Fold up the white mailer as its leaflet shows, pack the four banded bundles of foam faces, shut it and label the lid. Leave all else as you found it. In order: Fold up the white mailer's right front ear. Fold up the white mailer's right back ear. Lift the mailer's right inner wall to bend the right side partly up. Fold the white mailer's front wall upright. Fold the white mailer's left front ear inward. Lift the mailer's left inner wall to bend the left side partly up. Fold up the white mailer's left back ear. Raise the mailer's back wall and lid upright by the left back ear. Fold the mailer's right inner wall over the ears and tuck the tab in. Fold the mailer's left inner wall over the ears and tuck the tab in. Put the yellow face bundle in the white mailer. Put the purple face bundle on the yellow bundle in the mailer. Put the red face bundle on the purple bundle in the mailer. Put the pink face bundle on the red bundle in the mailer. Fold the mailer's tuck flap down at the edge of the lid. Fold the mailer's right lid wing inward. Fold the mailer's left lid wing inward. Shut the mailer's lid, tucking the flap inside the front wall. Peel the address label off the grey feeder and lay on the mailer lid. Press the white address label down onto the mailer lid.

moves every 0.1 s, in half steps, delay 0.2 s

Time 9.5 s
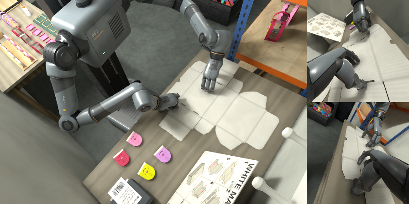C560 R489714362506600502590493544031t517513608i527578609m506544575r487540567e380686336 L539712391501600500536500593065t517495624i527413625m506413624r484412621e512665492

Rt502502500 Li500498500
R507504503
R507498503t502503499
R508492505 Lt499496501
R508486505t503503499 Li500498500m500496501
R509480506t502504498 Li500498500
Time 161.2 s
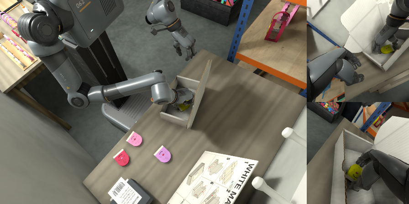C560 R506709362504600494584501554069t516504624i527590625m506590625r487541563e397665356 L511678409500600500421500561025t517474623i525432624m506433625r487460567e500632515

hold
Rr500500501
hold
R500496500
R500474500
R499446498
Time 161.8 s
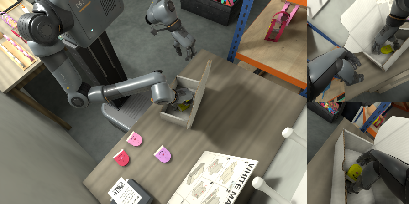C560 R506709362503600494584501554081t516498624i528595625m506595625r487540566e397665356 L511678409500600500421500561025t517474623i525432624m506433625r487460567e500632515

R497420499
R495404496e510494489
R483412473
R470430448
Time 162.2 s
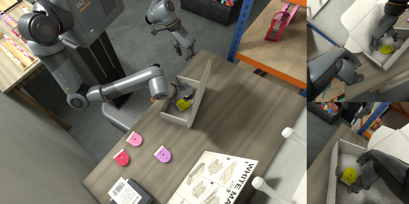C560 R505696362504600494584500554081t516498624i528595625m506595625r487540566e397664354 L511678409500600500421500561025t517474623i525432624m506433625r487460567e500632515

R459456424
R453480409501498502500
R452494405501494502500
R454502404502490503500
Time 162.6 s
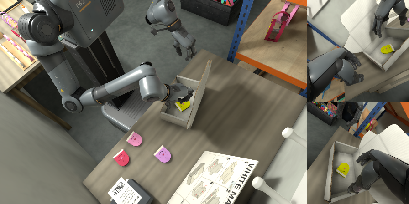C560 R499683350504600493584500554081t516498624i528595625m506596625r487540566e395662349 L511678409500600500421500561025t517474623i525432624m506433625r487460567e500632515

R458508403504486502500e484480470
R462512401504484502500
R462516401504482502500
R461518404503482505500
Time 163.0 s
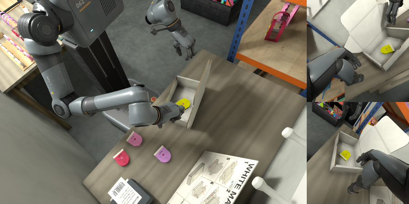C560 R489684329503600496579500561081t516498624i528595625m506596625r487540566e389657341 L511678409500600500421500561025t517474623i525432624m506433625r487460567e500632515

R462526406503484505500
R467534414504486502500
R478544443501490502500
R490550476
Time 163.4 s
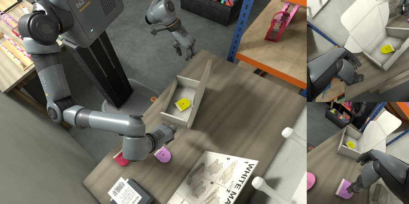C560 R481689309501600499571500571081t516498624i528595625m506595625r487540566e390651334 L511678409500600500421500561025t517474623i525432624m506433625r487460567e500632515

R497544495498498501500
R498530501
R501516502500500500500
hold
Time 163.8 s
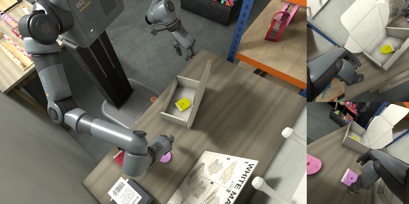C560 R479698303500600499568501573081t516498624i528595625m506595625r487540566e392650332 L511678409500600500421500561025t517474623i525432624m506433625r487460567e500632515

R500500500
hold
R499502498i500498500m500498500
R500518496i500500499m500499500
R500534493t501504501i500498501m500498500r500500499
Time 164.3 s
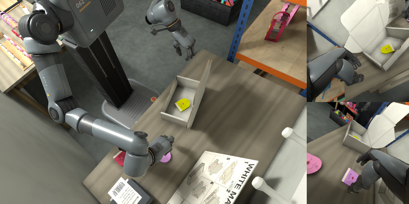C560 R479699303500600500568500573081t516498624i528595625m506596625r487540566e392650333 L511678409500600500421500561025t517474623i525432624m506433625r487460567e500632515

R500542493t501503500i500499500m500498500r500500501
R501540497t500501500i500498500r500501500
R500532500t500504500i500496500m500497500r500500498
R500520500t500500499i500500499m500500499r500501500
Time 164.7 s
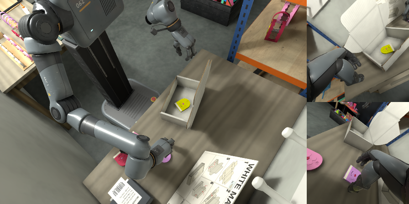C560 R479705302500600500568500573076t517500625i528593625m506594625r487540566e394651333 L511678409500600500421500561025t517474623i525432624m506433625r487460567e500632515

R500510500t500501500i500499500m500499500r500499500
Rt500498499i500502500m500501500r500500501
hold
hold
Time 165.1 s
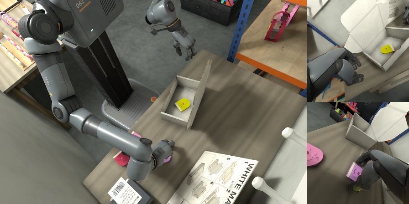C560 R479710302500600500568500573072t517502624i528591625m506592624r487541566e395651334 L511678409500600500421500561025t517474623i525432624m506433625r487460567e500632515

Rt500502500i500498500m500497500
Rt500508500i499492500m500492500
Rt500513500i499489500m500488500
Rt500512500i499489500m500488500
Rt500506500i499494500m500493500
Ri500499500m500499500
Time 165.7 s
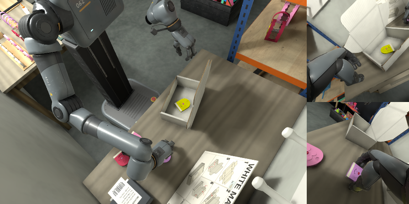C560 R479710302500600500568500573062t517507624i527586625m506586625r487540566e395651334 L511678409500600500421500561025t517474623i525432624m506433625r487460567e500632515

Rt500507500i500499500m500498500r500500497
Rt501510499i500497499m500497499
Rr500500497
Rt501510499i500494500m500493499r500500497
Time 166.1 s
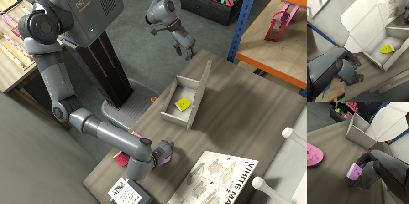C560 R479710302500600499568500573052t517513624i527582625m506581625r487540565e395651334 L511678409500600500421500561025t517474623i525432624m506433625r487460567e500632515

Ri499493500r500500497
Rt500509499m500493499r500500497
Rt500510499r500500497
hold
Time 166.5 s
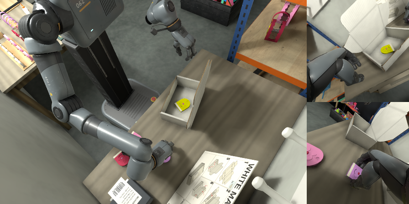C560 R479710302500600499568500573048t517515623i527580625m506579624r487540561e395651334 L511678409500600500421500561025t517474623i525432624m506433625r487460567e500632515

Rt501511499i500494499m500494499r500501498
hold
hold
Rr500501499
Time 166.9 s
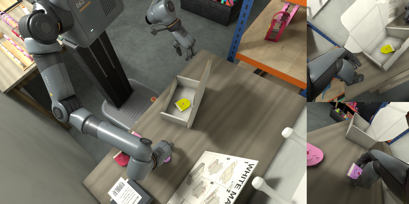C560 R479710302500600500568500573045t517516623i526578625m506578624r487541558e395651334 L511678409500600500421500561025t517474623i525432624m506433625r487460567e500632515

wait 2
R500498500t500510499i500494500m500494499r500501499
R500484500
R500468500
R500454500t501508499i500496499m500496499
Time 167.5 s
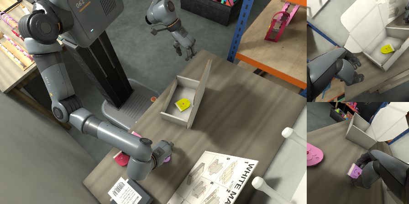C560 R479710302500600500568500573042t517518623i526577625m506576624r486543557e395651334 L511678409500600500421500561025t517474623i525432624m506433625r487460567e500632515

R500446500t501505500i500498500m500497500
R500452500t501504500m500498500r500499501
R500466500t500503500i500499500m500499500r500499502
R500482500t500502500i500499500r500499503
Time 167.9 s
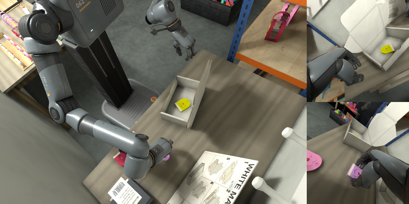C560 R479700302500600499568501573041t517518624i526576625m506576624r486543556e393650333 L511678409500600500421500561025t517474623i525432624m506433625r487460567e500632515

Rt500501500r500499504
Ri500499500m500499500r500499504
Rr500499503
R501496502r500499502
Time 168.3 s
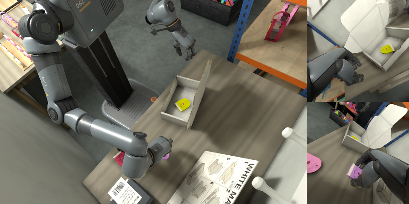C560 R479697302500600499568500573043t516517624i526577625m506576625r487541560e392649332 L511678409500600500421500561025t517474623i525432624m506433625r487460567e500632515

R501476506500502500500t500503500r500500501
R505458516499506498500t500504499
R517458546497516499500t501505499m500498499
R529468576496526498500r500500499
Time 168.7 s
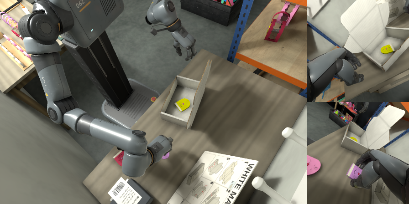C560 R479693303500600499569500572044t516516624i526577625m506576625r487541563e392649332 L511678409500600500421500561025t517474623i525432624m506433625r487460567e500632515

R534474592496532498500t501506499i500497499m500497499r500500498e479538546
R533478595496532498500t500508499i500496499m500496499r500500497e486538549
R536482595496530498500t500509499m500495499
R538484594496528498500t500510499i500495500r500500497
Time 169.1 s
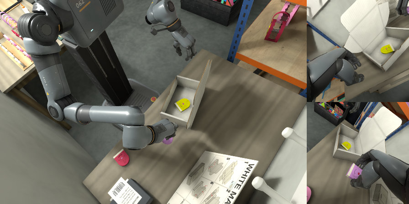C560 R485687319501600496582501558044t517517623i526577625m506577624r487541561e388654337 L511678409500600500421500561025t517474623i525432624m506433625r487460567e500632515

R539488592498524497500t501510499r500501498
R540494593498518497500t501509499r500501498
R540502593t501508499i500496499r500501498
R541506592500504500500t501506499i500497499m500497499r500501499
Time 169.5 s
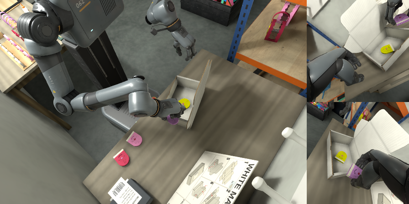C560 R493684339502600494591501541042t516518623i526576625m506576624r487541558e388660346 L511678409500600500421500561025t517474623i525432624m506433625r487460567e500632515

R543514587t501505500i500498500m500497500e536514534
R541526580t501504500m500498500r500500501e532514536
R528554556i500498500r500499502
R514578529t500503500i500498500r500499502
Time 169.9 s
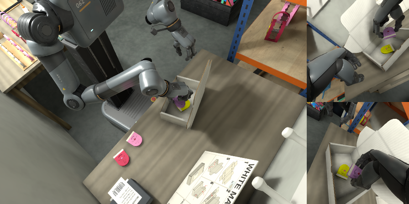C560 R502686358502600493593501538042t517518624i526576625m506576625r486542557e394664353 L511678409500600500421500561025t517474623i525432624m506433625r487460567e500632515

R504578510i500499500m500499500r500499502
R500562500t500502500r500500503
R499546498r500500503
R500530500
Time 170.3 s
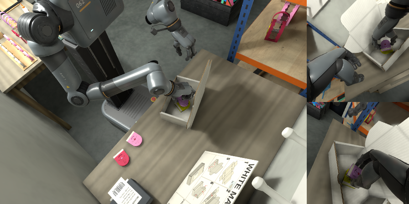C560 R505699364502600493593501538043t517517624i526577625m506576625r487541559e395666358 L511678409500600500421500561025t517474623i525432624m506433625r487460567e500632515

R500514500r500499502
Rt500503499
hold
Rt500504499
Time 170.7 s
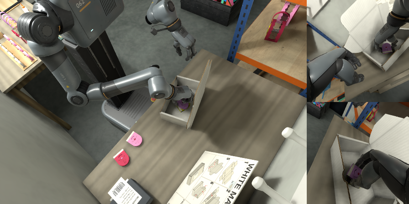C560 R505706364502600493593501538044t517516624i526577625m506576625r487541563e394666359 L511678409500600500421500561025t517474623i525432624m506433625r487460567e500632515

Rr500500499
Rt500501500i500499500m500499500r500500499
Rt500499500i500501500m500501500r500501500
Rt500498500r500500501
Rt500498500i500502500m500502500
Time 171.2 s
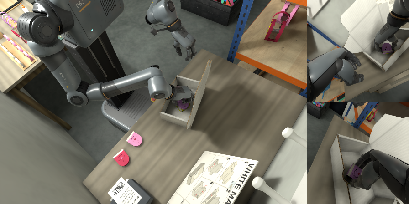C560 R505706364502600493593500538044t516516623i526577625m506577625r487540562e394666359 L511678409500600500421500561025t517474623i525432624m506433625r487460567e500632515

Rt500498500i500503500m500503500
Rt500495500i501506500m500506500
Rt500490500i501510500m500511500r500500502
Rt500492500
Rm500505499r500500503
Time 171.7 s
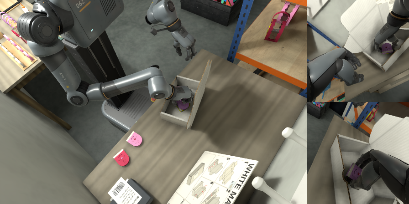C560 R505706364502600493593500538052t516512623i527581625m506581625r487540563e394666359 L511678409500600500421500561025t517474623i525432624m506433625r487460567e500632515

hold
hold
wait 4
R500496500
R500472500
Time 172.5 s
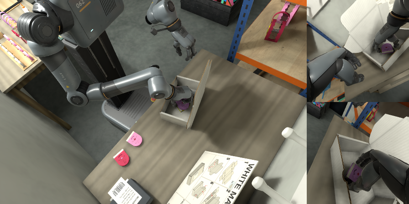C560 R505706364502600493593500538068t516505623i527589625m506589624r487540567e394666359 L511678409500600500421500561025t517474623i525432624m506433625r487460567e500632515

R500444500
R495416496
R489406486
R472422456e494492475
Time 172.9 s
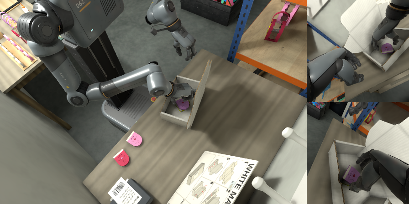C560 R505698364502600493593500538068t516504623i527589625m506589624r487540567e395666358 L511678409500600500421500561025t517474623i525432624m506433625r487460567e500632515

R457450428500498500500e474492474
R442474411
R432486410501496502500
R423498418501492502500
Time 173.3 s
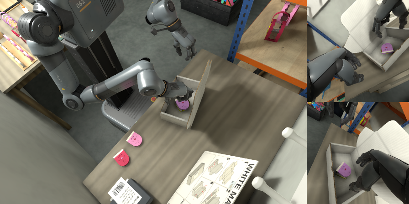C560 R498683353503600493592500539068t516504623i527589625m506589624r487540567e393664353 L511678409500600500421500561025t517474623i525432624m506433625r487460567e500632515

R419502428501488502500
R415508433502486503500
R412510435504484502500e438484492
R410510436504484502500e441484497
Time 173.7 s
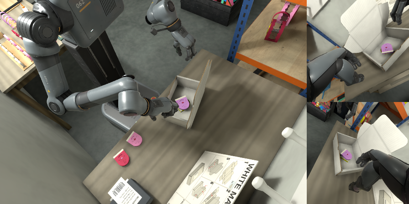C560 R482683336503600494589500545068t516504623i527589625m506589624r487540567e380661347 L511678409500600500421500561025t517474623i525432624m506433625r487460567e500632515

R410510436502486503500e446480496
R410510436502486503500e451478493
R410510436502484503500
R409510437504484502500
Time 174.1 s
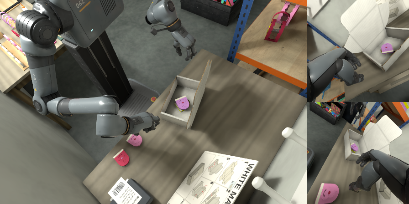C560 R462685322502600496584501555068t516504623i527589625m506589624r487540567e367657346 L511678409500600500421500561025t517474623i525432624m506433625r487460567e500632515

R410510436504486502500
R411518438502486503500
R419528442501486502500
R445542461501490502500
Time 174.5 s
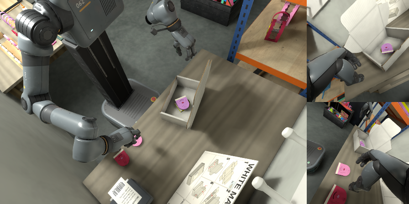C560 R443687308501600499577500564068t516504623i527589625m506589624r487540567e358652344 L511678409500600500421500561025t517474623i525432624m506433625r487460567e500632515

R475550483
R495544496
R500530500
R501516502
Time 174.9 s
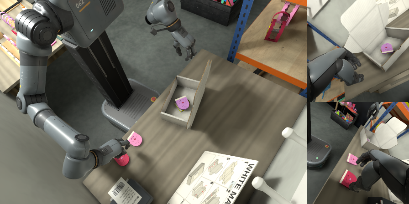C560 R433696301500600500573500568068t516504623i527589625m506589624r487540567e355650343 L511678409500600500421500561025t517474623i525432624m506433625r487460567e500632515

hold
hold
hold
R497518495t501497500i500503499m500504500
R494536490
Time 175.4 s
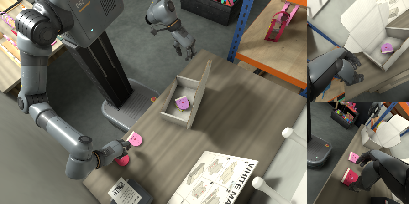C560 R433699301500600499573500568068t516504623i527589625m506589624r487540567e355650344 L511678409500600500421500561025t517474623i525432624m506433625r487460567e500632515

R493542493i500503500
R496540498
R497532499t500499500
R500522500
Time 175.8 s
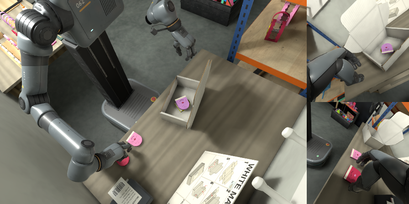C560 R432705300500600499573500568074t517502623i528592624m506592624r487540567e357651344 L511678409500600500421500561025t517474623i525432624m506433625r487460567e500632515

R501512502
hold
hold
hold
